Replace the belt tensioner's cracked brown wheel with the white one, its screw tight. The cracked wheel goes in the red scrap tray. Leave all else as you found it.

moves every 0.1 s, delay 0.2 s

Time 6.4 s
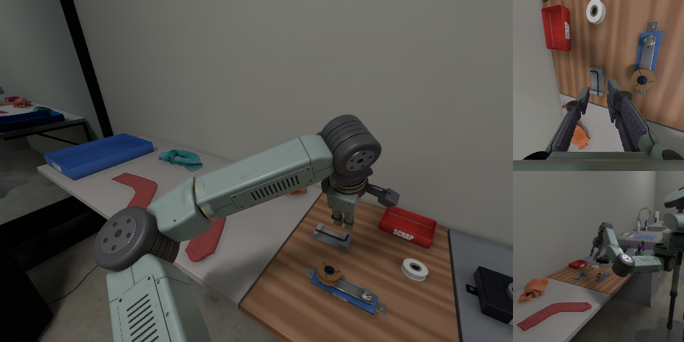C528 R548586355529587540450550429030e448569317

hold
hold
hold
hold
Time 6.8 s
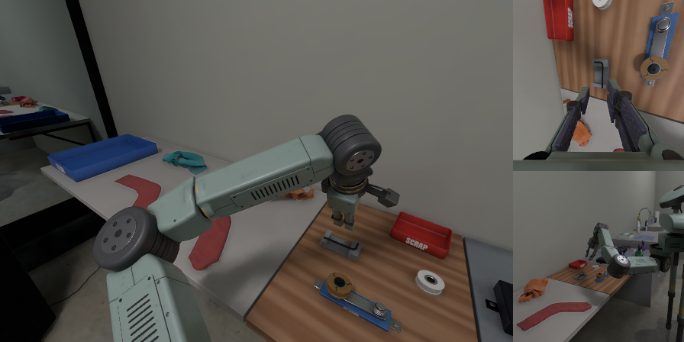C528 R548586355529587541450550429030e449569317

R501509504500500500494
R503519509
R505531515
R506540518
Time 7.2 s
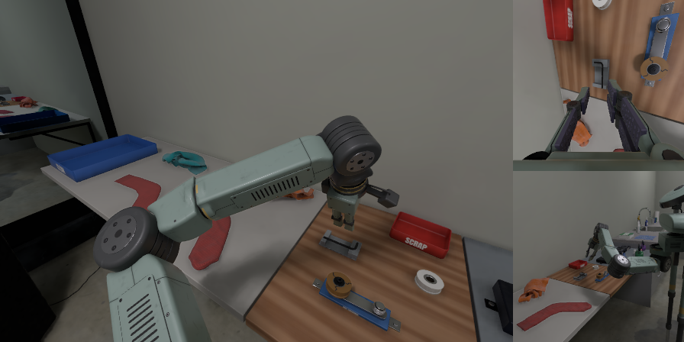C528 R548589357529587541450550429028e449571317

R507546520
R507546521
R506538518
R505528513
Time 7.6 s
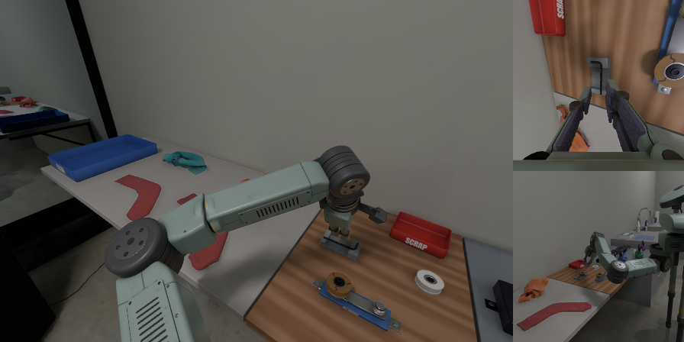C528 R551607365529587540450550429024e450581319

R503519508
R501511504
R500504502
R500501501
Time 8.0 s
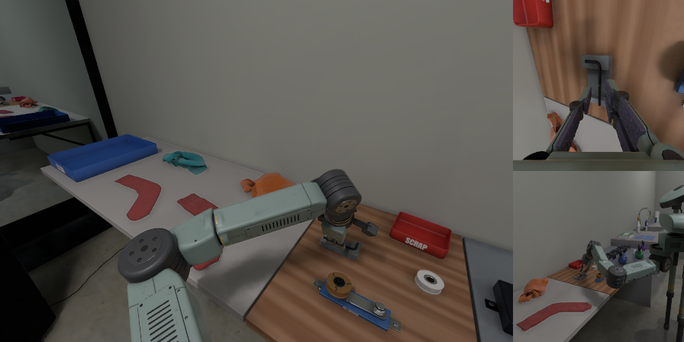C528 R553618370529587540450550429024e451585320

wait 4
R500500499
hold
hold
hold
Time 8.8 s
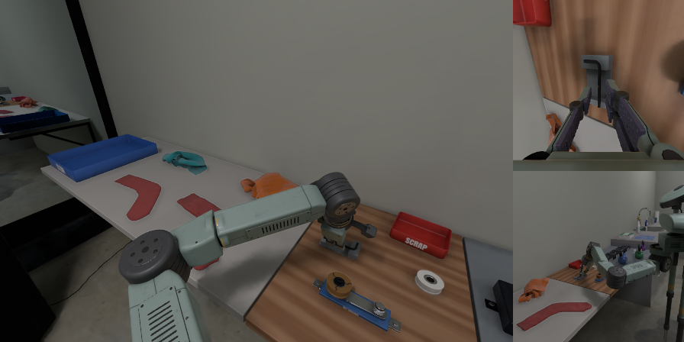C528 R553618370529587541450550429024e451586320

R502507503501500500492
R505513506
R505514506500499500500e505510503
R503510504
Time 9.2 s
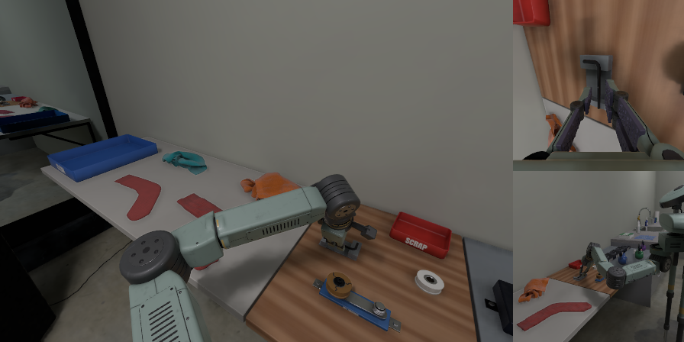C528 R554621371529586541450550429016e452587320

R502506503
R501503502
hold
hold
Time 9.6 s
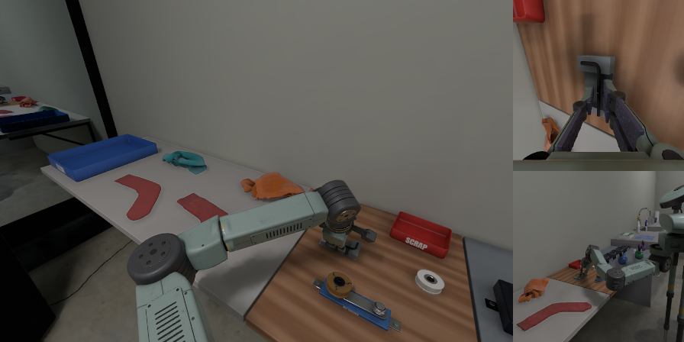C528 R555624373528587541451550429016e453589321

R500500500500500500484
hold
hold
hold
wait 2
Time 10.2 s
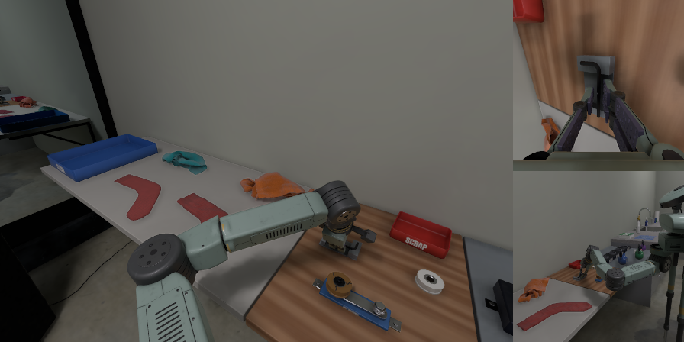C528 R555624373528586541451550429010e453589321

hold
hold
hold
hold
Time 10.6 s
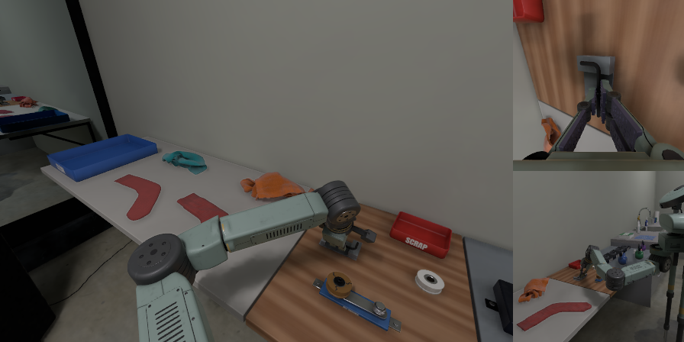C528 R555624373528587541451550429005e453589321

hold
hold
R500490500
R500480499
R499476496496497500500
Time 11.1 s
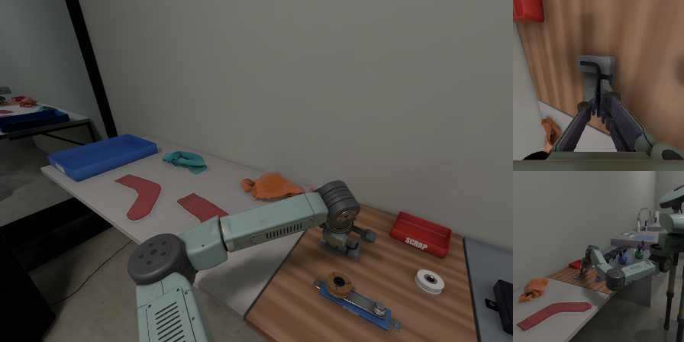C528 R555624372528587541451550429005e453588321

R497479493492494499500
R495487490489492498500
R494494488486490497500
R494497487485489497500
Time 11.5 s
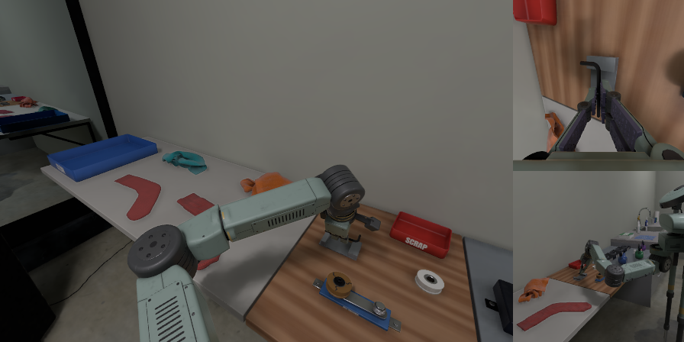C528 R554614370527589536456545422005e454583322

R493497486485489497500
R494496486485490497500
R494496487484490497500
R494497487484489498500
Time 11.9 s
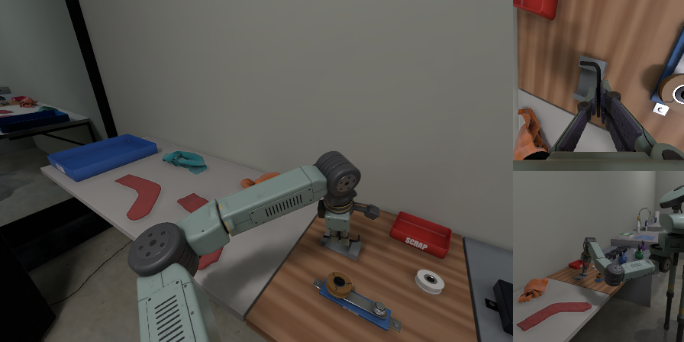C528 R551613364527594520472528408005e454583322

R494497486485489498500
R494496486485490497500
R493496486485489497500
R493497487485489497500
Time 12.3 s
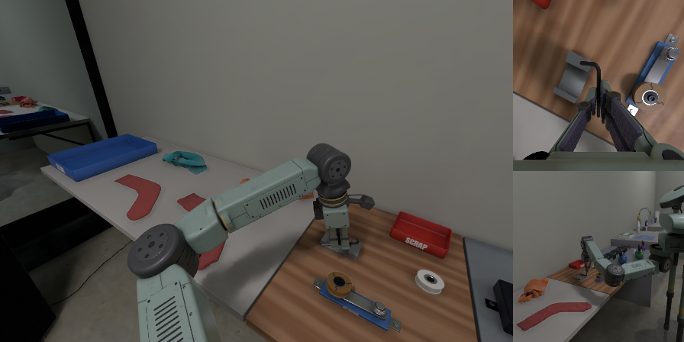C528 R549611358529596502488506401005e454584322

R494497487485490497500
R494496487485490497500
R494496486485489497500
R494496486485489497500
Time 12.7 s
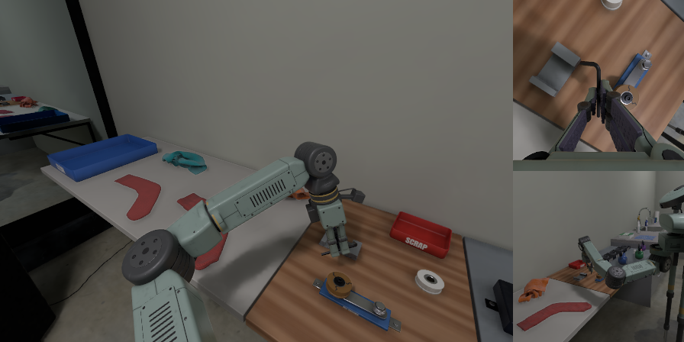C528 R546610352534593485504483401005e451587320

R494496487484490497500e493512495
R494496487484489497500e495513496
R494496487485489498500e491511493
R494496486485490498500
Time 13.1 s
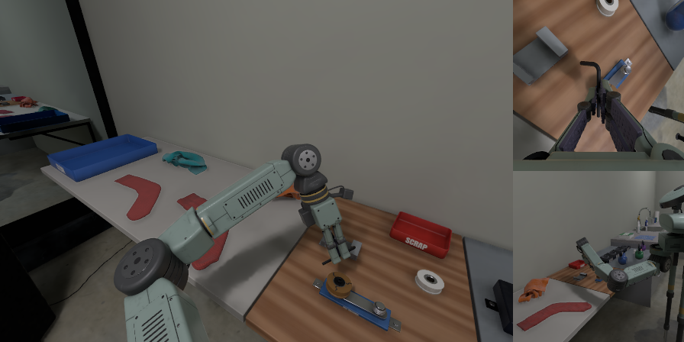C528 R543608347542586471518461410005e448592318

R494496487485490497500
R494496487485489497500
R494495487485489497500
R495495487485490497500
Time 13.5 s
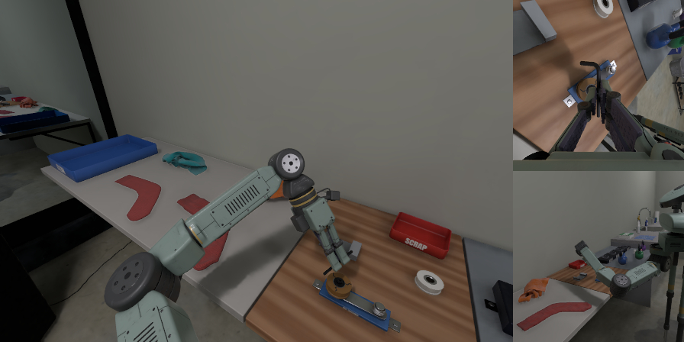C528 R540607341551576460530441426005e443597314

R494496487484490497500
R494496487484490497500
R495496487485490497500
R495497488486490497500
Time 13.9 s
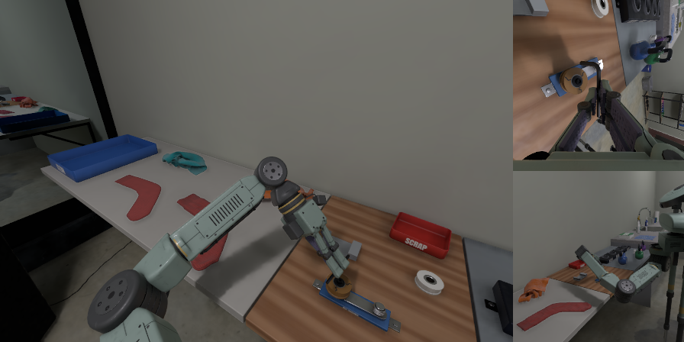C528 R538605335561564453538424447005e438603308

R495500490488491497500
R496507493492494498500
R498512496495497499500
R500511499
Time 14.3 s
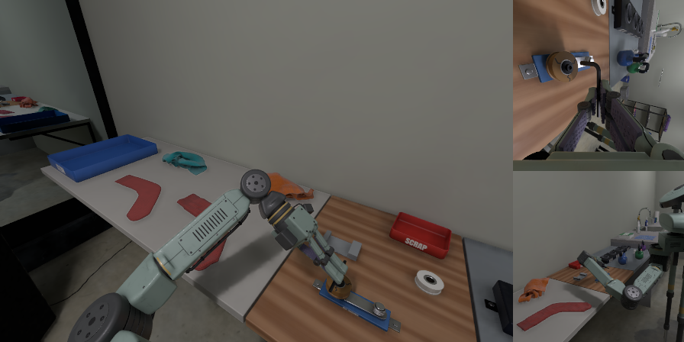C528 R536604330570551451541414468005e433609301

R500508500
hold
R500502500
hold
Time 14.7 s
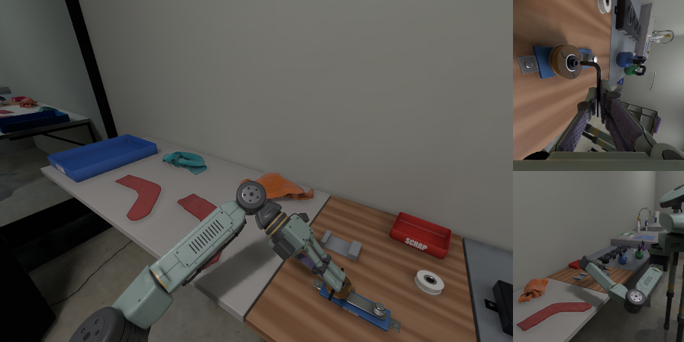C528 R536608329571550450541413472005e433612300

R500500500
hold
R499502500
R499505500
R500505500
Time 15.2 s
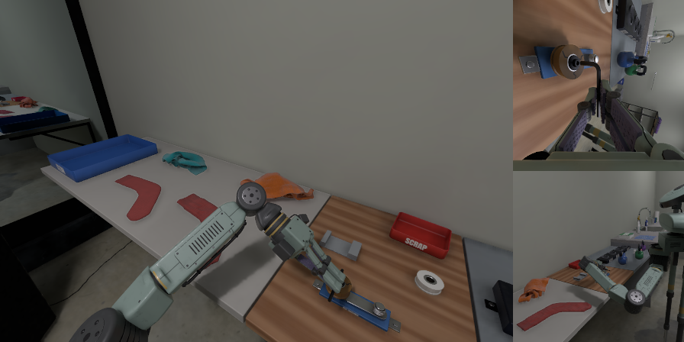C528 R536609329571550450541413471005e433612300

R500503500500499501500
R500502501
R500501502
R500501502500500500500
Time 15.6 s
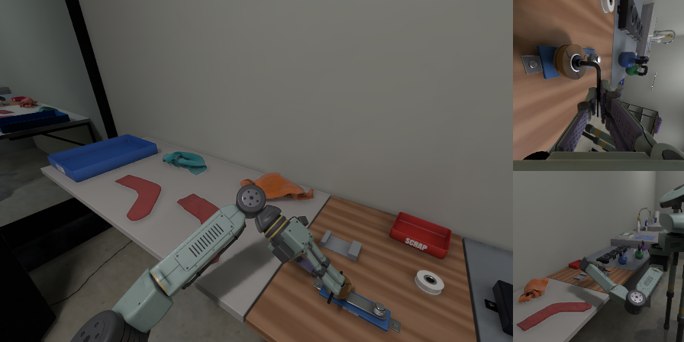C528 R535610329571550451541413472005e432612299

R499501501
R499501500
hold
R499500499
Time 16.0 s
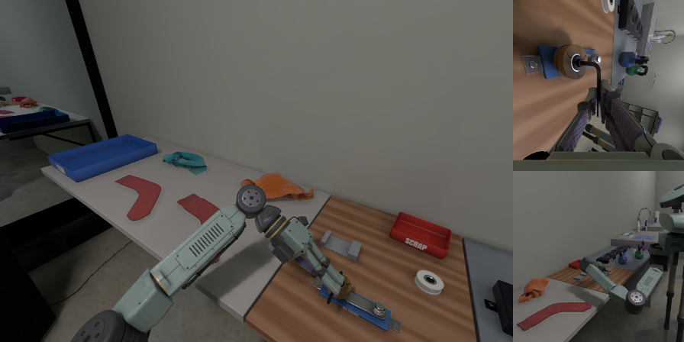C528 R535611329571550451541413471005e433613299

R500500499
R501501499
R502501500
R501501501
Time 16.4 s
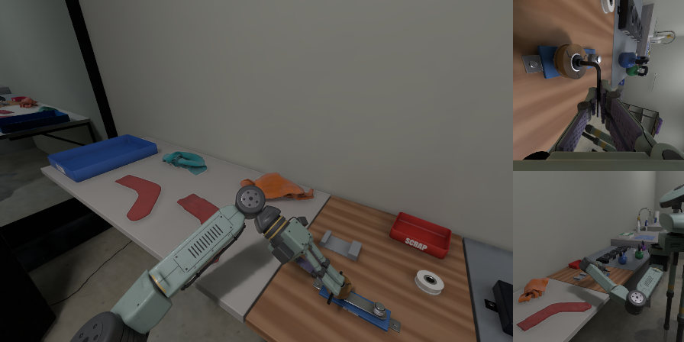C528 R535611329572550451541413471005e432613299

hold
R500501501
R499502501
R499503500
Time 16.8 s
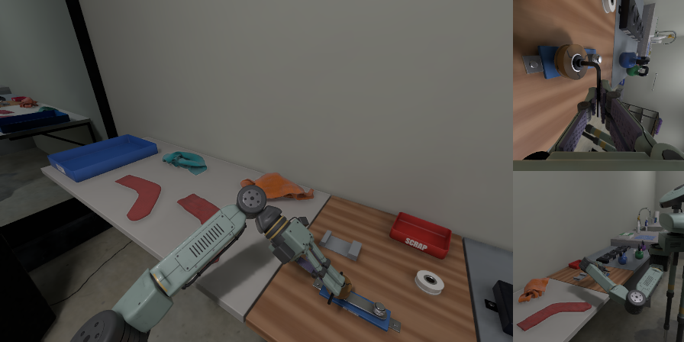C528 R536611329571550451541414472005e433613300

R500502500
R500502500
hold
hold
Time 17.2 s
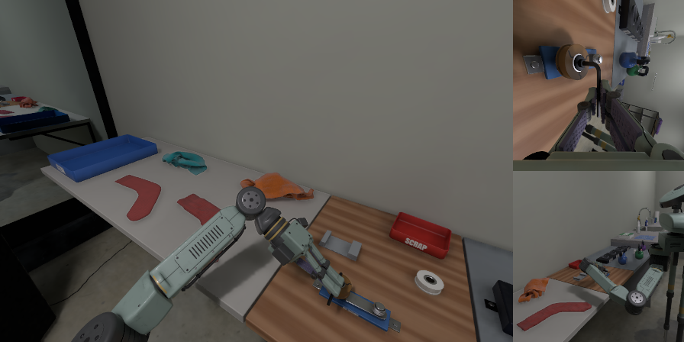C528 R535612329572550451541413471005e433613299

R504501498500496501500
R508500495500492501500
R510500494500489500500
R511500494499488499500
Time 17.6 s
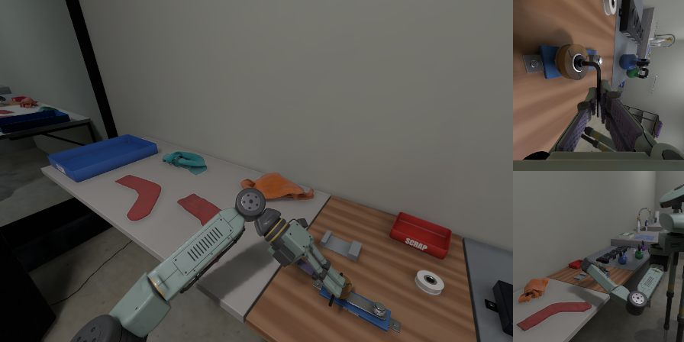C528 R536612329573551455543414473005e432614298

R512500494499485499500
R511500495500483499500
R510500496500483499500
R509500496500483499500
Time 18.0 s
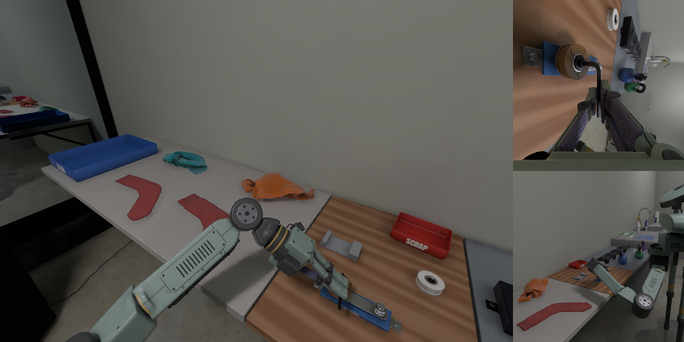C528 R539611327581551472548414483005e426614289

R509501497500482499500
R508501498500483499500
R505500499500491499500
hold
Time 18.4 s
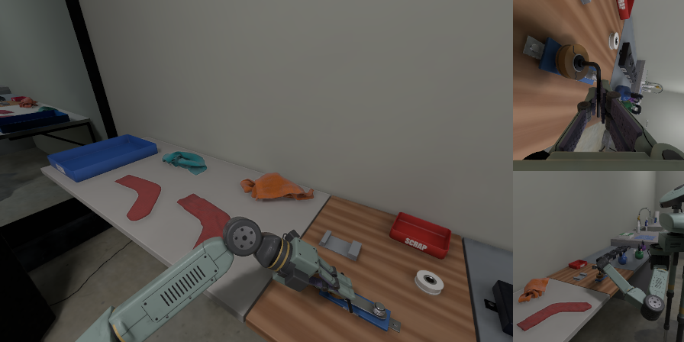C528 R541612326586551495550414496005e420614280

hold
R499501500500504500500
R498501500500507500510
R498500500
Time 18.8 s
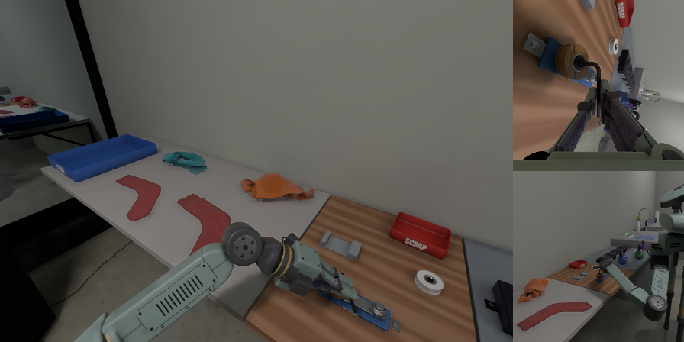C528 R541612326586550495550414496005e420614280

hold
hold
R499499500
R493496501
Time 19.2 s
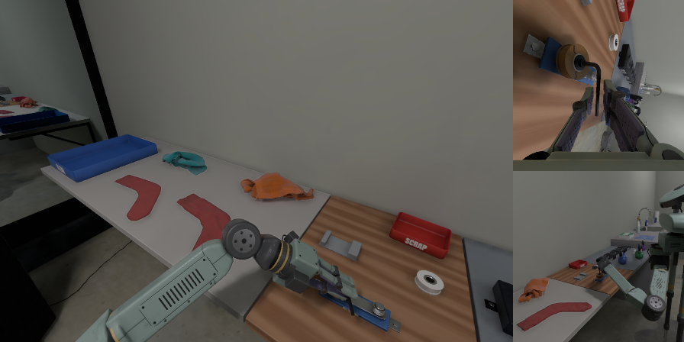C528 R540612326586550491550414494016e421614281

R487493502500500501484
R489496502500499507500
R494501502500498513500
R497505502501498516500
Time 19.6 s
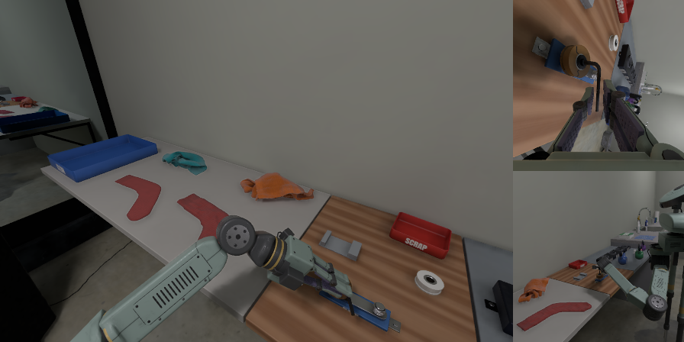C528 R536610327584554492554416494010e419610280

R498506501501498517500
R498505501501498518500
R499505502501498518500
R500505502501497517500
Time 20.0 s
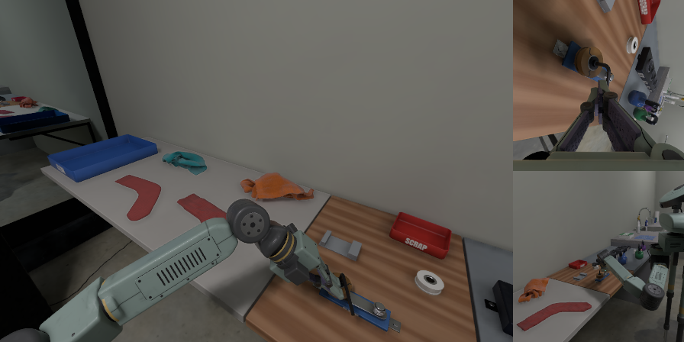C528 R535612327568573495573432495000e419592286

R501505501501497517500
R501505501501498516500
R501504501501498515500
R500503501501498513500
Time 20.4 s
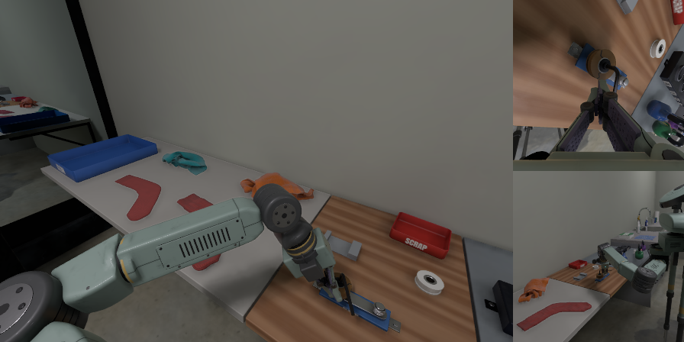C528 R535614328547588498588453497000e425574294

R500502501501499509500
hold
hold
hold
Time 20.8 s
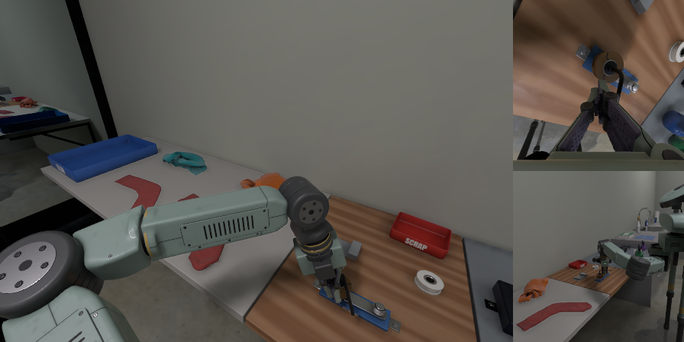C528 R536615329534594500594466499000e430565298

R507500495
R516500491500501501500
R526498492500503501500
R534496499500503500500
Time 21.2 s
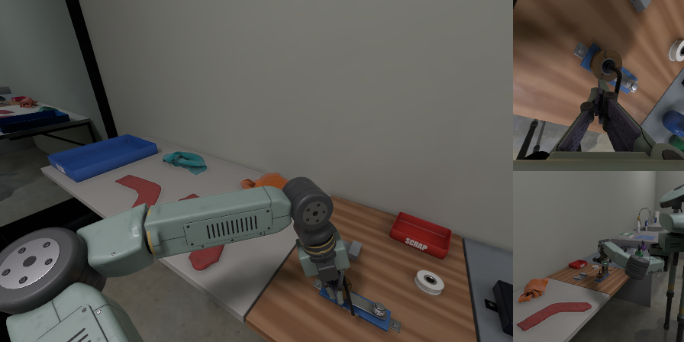C528 R539615327534594500594466498000e432564300

R538497514500504500500
R535499530500505500500e536503531
R519500543500505500500e526509523
R498500548500504500500e511512512
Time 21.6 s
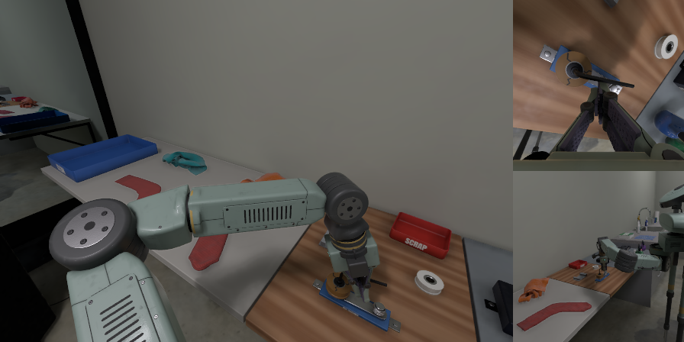C528 R554614332533594498594467492000e446561312

R475499539500504500500
R459500525501505500500
R453500503501505500500
R456500482500505500500
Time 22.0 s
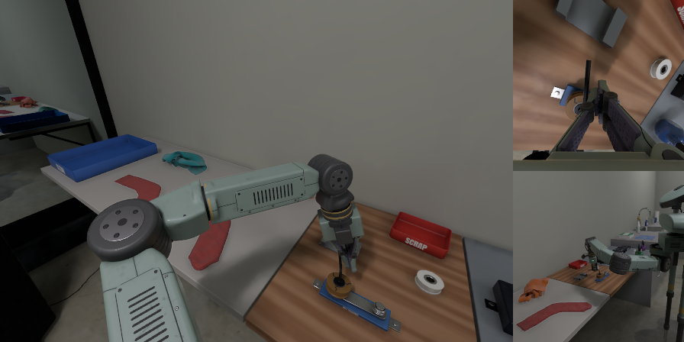C528 R546614348532595495593467485000e445566313

R470500463500505500500
R490501453500505501500
R514501455500505501500
R533500465500505501500
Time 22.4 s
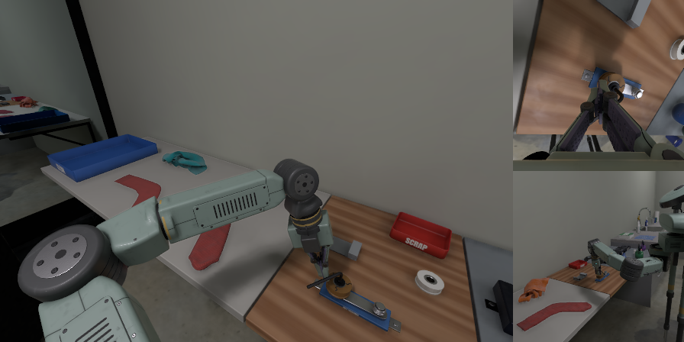C528 R533614335532595493592467478000e432568302

R545500485499505501500
R547500506499505500500
R538500528500505500500
R521500543500505500500
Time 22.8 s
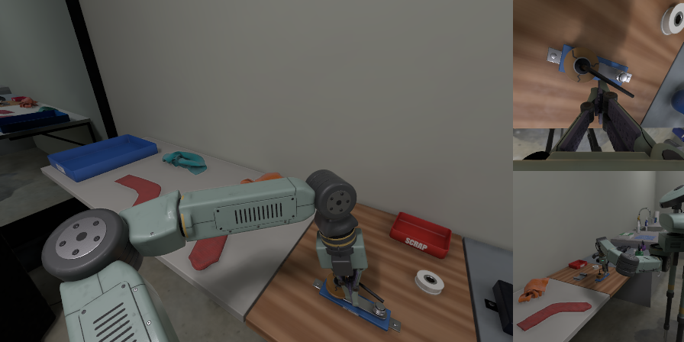C528 R550614328530595491591468472000e444564312

R497500546500504499500
R477500543500504499500
R460500526501505500500
R452501506501505500500e470511481
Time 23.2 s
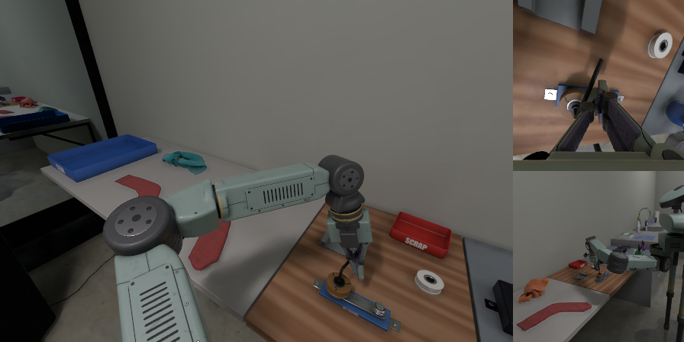C528 R551614346530595488588468465000e451567317

R457500482500504500500e465510475
R469500464500504500500
R490500455500505501500
R512500454500505501500
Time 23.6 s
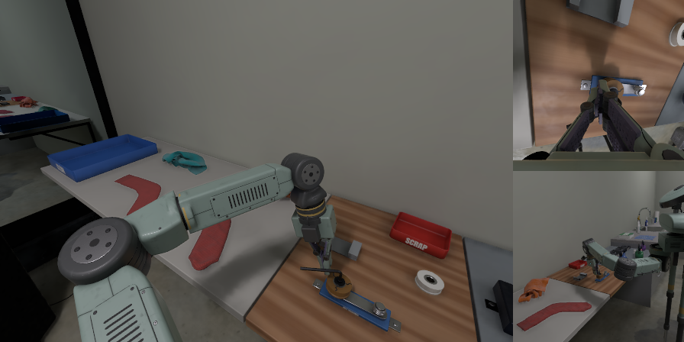C528 R533614340529595487585468459000e437571307

R533501465500505501500
R545501484499505500500
R546500507499505500500
R540500527500505500500
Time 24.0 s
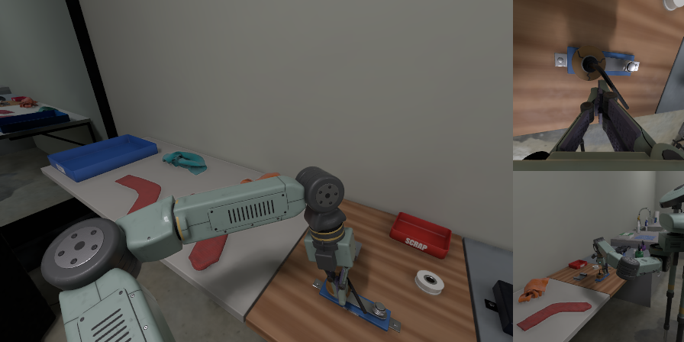C528 R545614326527595485583469453000e442568311

R521500541500505500500
R500500547500505500500
R477500540500504499500
R461500527501504499500
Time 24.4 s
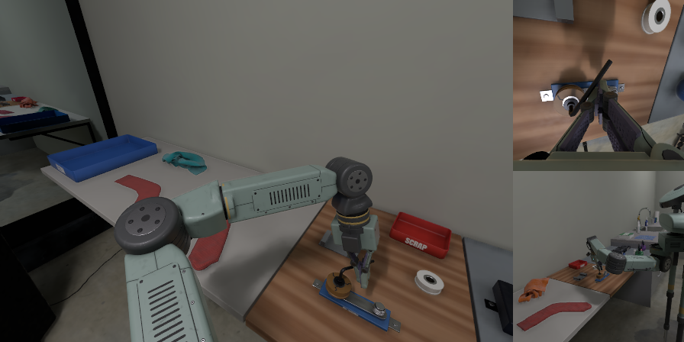C528 R554614342525595482579469446000e456568320

R452500506501505500500
R454500484501505500500
R470500465500505500500
R488500454500505501500
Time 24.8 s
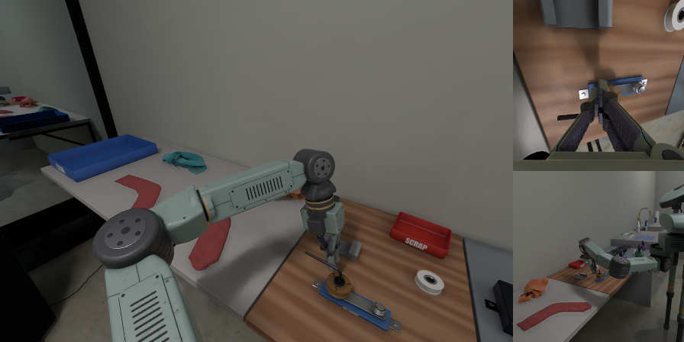C528 R536614345525595481574469441000e443571313

R512500455500505501500
R531500464499505501500
R544501483499505500500
R548501504499505500500
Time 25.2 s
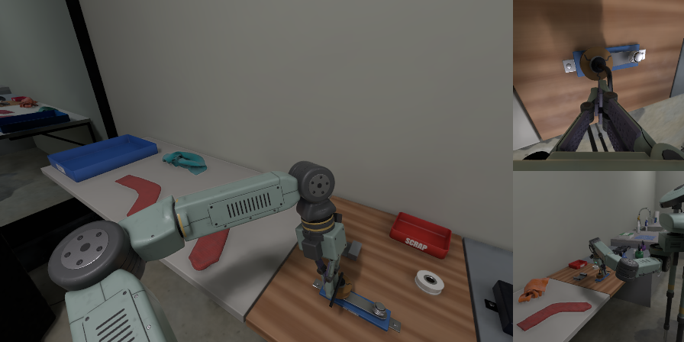C528 R539614327523595480570469435000e441570311

R540500526499505500500
R525500542500505500500
R500500547501504499500
R479500543501504499500
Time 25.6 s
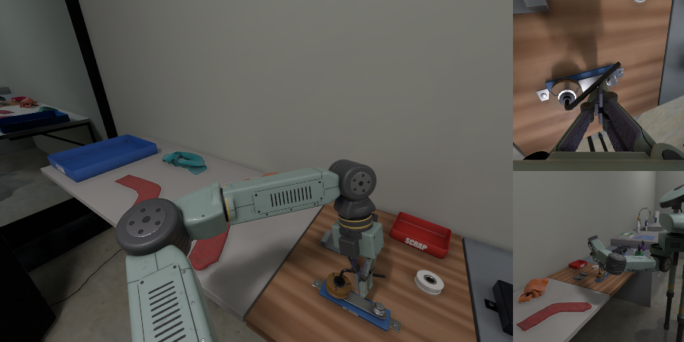C528 R555614336520595477565469431000e458569322

R461500528501505500500
R453500509501505500500e471509485
R458500491500504500500e467509481
R469500479500503500500
